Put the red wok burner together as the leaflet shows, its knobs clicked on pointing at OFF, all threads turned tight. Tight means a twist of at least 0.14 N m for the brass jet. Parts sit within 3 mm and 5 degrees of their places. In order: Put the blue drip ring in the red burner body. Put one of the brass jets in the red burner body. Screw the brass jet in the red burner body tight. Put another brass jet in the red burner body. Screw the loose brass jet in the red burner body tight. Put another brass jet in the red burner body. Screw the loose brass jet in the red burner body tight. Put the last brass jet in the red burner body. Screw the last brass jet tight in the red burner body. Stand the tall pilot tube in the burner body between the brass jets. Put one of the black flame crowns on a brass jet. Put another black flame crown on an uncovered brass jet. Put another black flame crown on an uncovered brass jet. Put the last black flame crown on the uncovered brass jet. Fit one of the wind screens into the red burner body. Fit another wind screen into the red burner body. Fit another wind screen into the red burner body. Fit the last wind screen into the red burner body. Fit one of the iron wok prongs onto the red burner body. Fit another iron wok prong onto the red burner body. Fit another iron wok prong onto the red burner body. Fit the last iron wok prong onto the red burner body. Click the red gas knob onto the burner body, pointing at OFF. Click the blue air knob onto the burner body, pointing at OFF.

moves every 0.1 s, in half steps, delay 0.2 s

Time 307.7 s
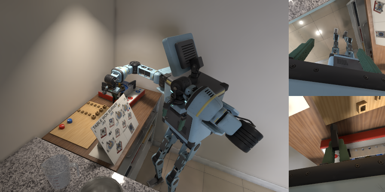C533 R461698550511594533406499534012e498644595 L550637406500600501445499584110e606605359

R533460614520430499500
R528474600518438500500e594500559
R523496578516454500500e586502547
R512508548508472501500
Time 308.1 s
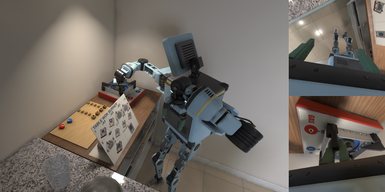C533 R468690574492588547401500483012e518643610 L550637406500600501445499584110e606605359

R506506519506488500500
hold
hold
R500500500
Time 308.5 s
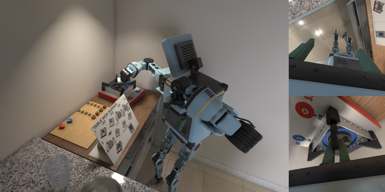C533 R470691580485586549404500471012e526642613 L550637406500600501445499584110e606606359

hold
R500500500
R500510503
R501520504
R501520502497500500500
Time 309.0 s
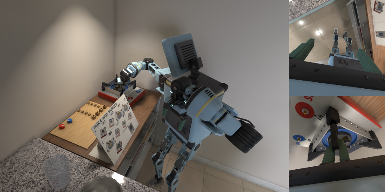C533 R470692581485586550404500471012e526642613 L550637406500600501445499584110e606606359

R500516500
R500514500
R502514499
hold
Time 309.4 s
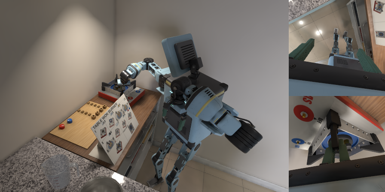C533 R470697581485586548404500471012e526642613 L550637406500600501445499584110e606606359

R500502500
hold
hold
R502510499
R502520499
